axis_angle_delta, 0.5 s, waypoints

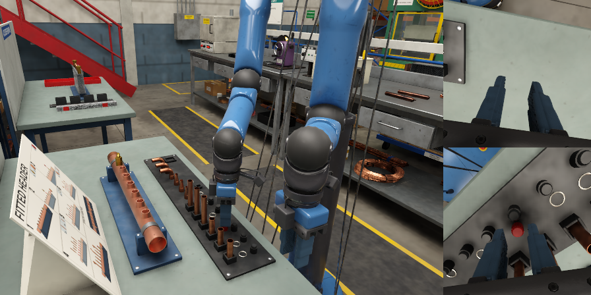R 346 180 35, 0 0 -100, 41 91 0, 30. L 321 457 128, 0 0 -100, -9 100 0, 32. Base. Camera 647 860 555, -36 -85 -38, -93 38 2

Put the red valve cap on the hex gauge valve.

right position: 0.1 0.0 -2.1; rotation: 0.27 -0.06 -0.96 0.5
left position: 0.0 0.0 0.0
base: 0.0 0.0 0.0
